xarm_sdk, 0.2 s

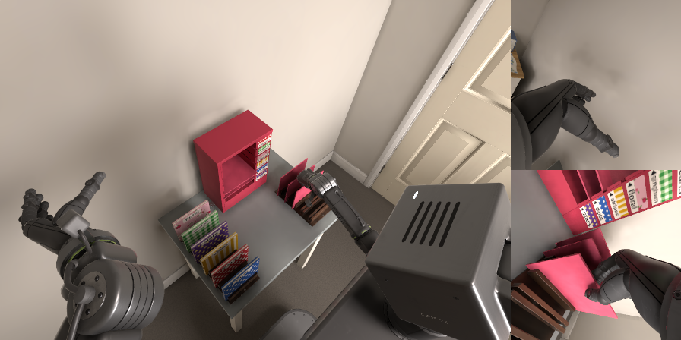R 472 -388 130, 0 -43 -90, 100 0 0, 9, tips 12 27 105, 20 47 106, 5 51 105, -8 33 55, -18 32 50. L 491 271 732, 86 -50 -12, -47 -86 21, 81, tips 13 10 103, 18 -89 104, 3 -89 105, -11 -90 102, -24 -88 86. Base. Camera 153 225 1076, 43 -42 -80, -66 -75 4
right.set_servo_cartesian([471.9, -387.9, 129.8, -179.9, 25.2, 89.9])
right.set_gripper_position(99)
right.move_thumb(12.3, 27.4, 104.8)
right.move_index(19.6, 47.5, 105.9)
right.move_middle(5.4, 51.3, 105.3)
right.move_ring(-8.4, 33.5, 55.4)
right.move_little(-18.2, 32.4, 50.2)
left.set_servo_cartesian([491.0, 271.4, 731.6, 120.2, -76.0, 30.1])
left.set_gripper_position(850)
left.move_thumb(12.7, 10.3, 103.3)
left.move_index(17.7, -89.0, 104.3)
left.move_middle(3.3, -89.5, 105.3)
left.move_ring(-10.5, -90.1, 102.1)
left.move_little(-23.6, -87.9, 85.7)
base.move(0.0, 0.0, 0.0)

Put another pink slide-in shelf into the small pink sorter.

right.set_servo_cartesian([471.7, -387.8, 122.2, -180.0, 25.2, 89.9])
right.set_gripper_position(0)
right.move_thumb(12.3, 33.4, 104.8)
right.move_index(19.7, 41.7, 105.1)
right.move_middle(5.4, 46.3, 105.3)
right.move_ring(-8.8, 33.6, 55.0)
right.move_little(-17.7, 32.8, 49.6)
left.set_servo_cartesian([491.2, 271.7, 731.4, 120.2, -76.0, 30.2])
base.move(0.0, -0.2, 0.0)
